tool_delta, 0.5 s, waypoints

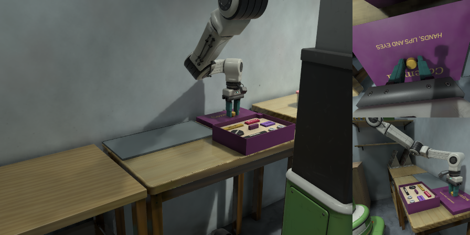R 260 493 1539, 0 100 0, -85 0 -53, 35. Base. Camera 535, -1 31 95, 100 2 0

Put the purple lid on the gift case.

R500500497500500502481 B500500500
